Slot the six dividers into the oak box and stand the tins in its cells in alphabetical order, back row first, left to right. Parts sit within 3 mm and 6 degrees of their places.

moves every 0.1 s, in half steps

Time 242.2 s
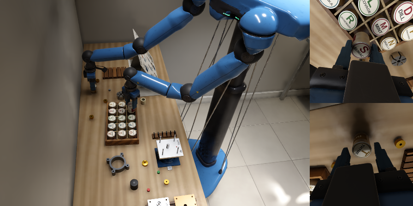C545 R408784562500600500483500599049e484702562 L473772509500600500422500563042e548716482

R500510500 L500560500
R501512498 L503550499
R500514500 L500536500
L497520501
hold
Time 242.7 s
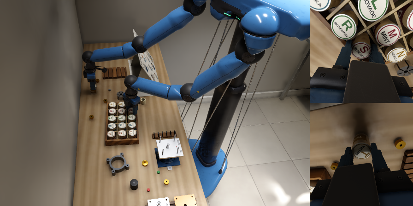C545 R408784562500600500483500599042e483700562 L474784509500600500422500563042e548715482

hold
hold
hold
L494502501
L493502500
hold
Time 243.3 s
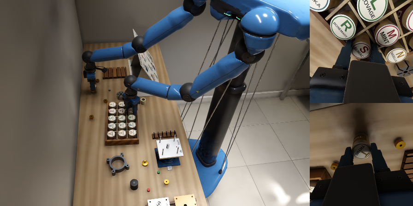C545 R408784562500600500483500599042e483701562 L474784509500600500422500563042e547715482

hold
hold
R501492498 L497502501500500500517
R501464498
R498430499 L497502501
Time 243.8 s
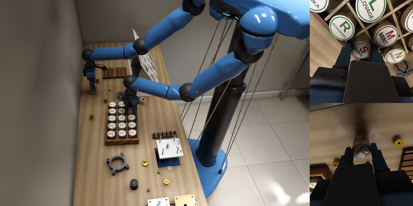C545 R408778562500600500483500599042e485703562 L473784509501600500422501563042e547715482

R497412493500498500500
R488422466500494500500
R485442438499486497500 L500494500
R501466425501466498500 L500474500
R521484419500446500500 L500454496
